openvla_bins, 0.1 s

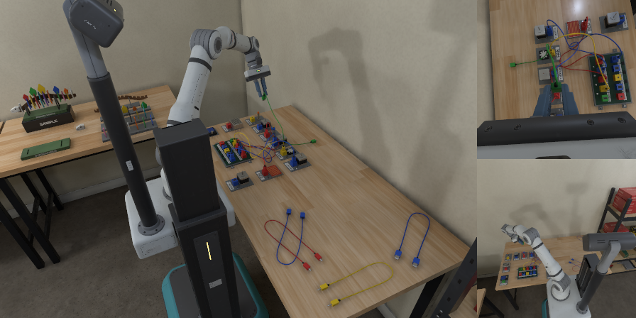R 115 -306 1481, 28 94 19, -93 31 -20, 16. Base. Camera 910, -7 -80 -60

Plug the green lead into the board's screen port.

111 140 135 121 128 128 0 128 128 128
